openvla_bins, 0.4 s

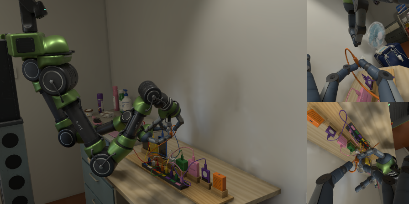R 71 112 1408, 6 69 72, -100 8 1, 65, tips 0 -21 146, 12 102 130, -12 19 147. L 65 144 1460, 87 0 -49, -28 83 -49, 48, tips 0 10 147, 12 -103 128, -12 -6 144. Base. Camera 748, -5 -97 -23

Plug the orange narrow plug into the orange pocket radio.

130 134 136 129 130 121 134 128 128 128 128 128 128 128 128 128 128 128 128 128 128 128 65 128 128 128 128 128 128 128 128 128 128 128 128
